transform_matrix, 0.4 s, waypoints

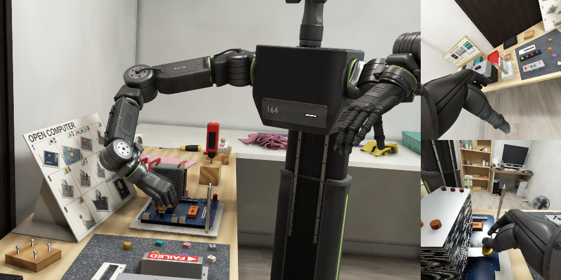R 347 -254 73, -56 -5 -83, -10 99 1, 0, tips 15 33 104, 12 55 105, 5 37 62, -9 34 56, -18 33 50. L 494 294 351, 0 0 -100, -87 50 0, 81, tips 13 10 103, 18 -89 104, 3 -90 105, -11 -90 102, -24 -88 86. Base. Camera 1341 517 513, -82 -53 -20, -55 83 6
right matrix: -0.822 -0.101 -0.561 0.347 -0.088 0.995 -0.051 -0.254 0.563 0.007 -0.826 0.073; gripper: 0.000; thumb: 0.015 0.033 0.104; index: 0.012 0.055 0.105; middle: 0.005 0.037 0.062; ring: -0.009 0.034 0.056; little: -0.018 0.033 0.050
left matrix: -0.501 -0.866 0.001 0.494 -0.866 0.501 -0.002 0.294 0.001 -0.002 -1.000 0.351; gripper: 0.081; thumb: 0.013 0.010 0.103; index: 0.018 -0.089 0.104; middle: 0.003 -0.090 0.105; ring: -0.011 -0.090 0.102; little: -0.024 -0.088 0.086
base: 0.000 0.000 0.000

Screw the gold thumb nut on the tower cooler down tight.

right matrix: -0.821 -0.103 -0.562 0.346 -0.089 0.995 -0.052 -0.254 0.564 0.007 -0.826 0.079; thumb: 0.015 0.049 0.097; index: 0.014 0.040 0.099; ring: -0.009 0.034 0.055
left matrix: -0.501 -0.866 0.002 0.494 -0.866 0.501 -0.003 0.294 0.001 -0.003 -1.000 0.351
